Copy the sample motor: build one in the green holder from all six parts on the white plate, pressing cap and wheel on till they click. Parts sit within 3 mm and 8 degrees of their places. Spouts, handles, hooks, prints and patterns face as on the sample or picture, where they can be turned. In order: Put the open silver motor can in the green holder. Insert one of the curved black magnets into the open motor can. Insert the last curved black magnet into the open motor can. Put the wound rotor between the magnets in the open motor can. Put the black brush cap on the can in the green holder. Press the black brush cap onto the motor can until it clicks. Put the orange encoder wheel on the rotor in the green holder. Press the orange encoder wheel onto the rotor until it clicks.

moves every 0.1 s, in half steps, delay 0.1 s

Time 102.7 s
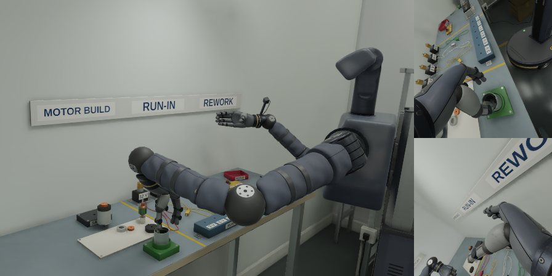C511 R528553632445501417417491555096t515488623i521606624m504606625r487607622l472604602e636605640 L478613490500599486447489416052t515485624i524419625m506418626r490460566l479461559e527574438

Lt500497500i500505500m500505500r500500501l500501500
Lt500489500i500512500m500512500
Lt500490500i500512500m500512500
Lt500497500i500504500m500505500
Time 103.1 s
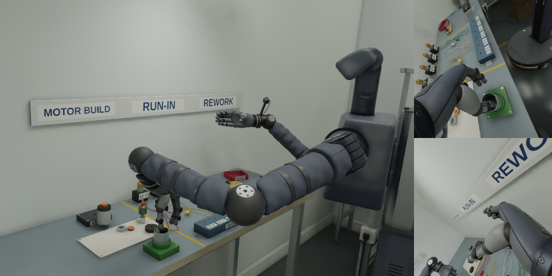C511 R528554632445501417417491555096t515488623i521606624m504606625r487607622l472604602e636605640 L478613490500599486447489416036t515478624i524428626m506427625r490460566l479461559e527574438

Lt500493499i500504499m500504499r500500498l500499499
Lt500498500i500503500m500504500r500500499l500499500
Lt500496499i500503499m500503499
Lt500502500i500499500m500500501r500500501
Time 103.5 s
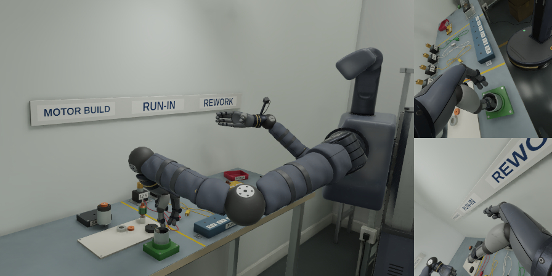C511 R528553632445501417417491555096t515488623i521606624m504606625r487607622l472604602e636605640 L478613490500599486447489416023t515472624i524434625m506433625r490460565l478461559e527574438

Lt500498500i500501500m500501500
Lt501490498i499505499m500505499r500499498l501500498
Lt500501501i500499501m500501500r500500499l501500500
Lt500499501i500503501m500504501r500500501
L501506502498500501500t499504501i500498501m500499501
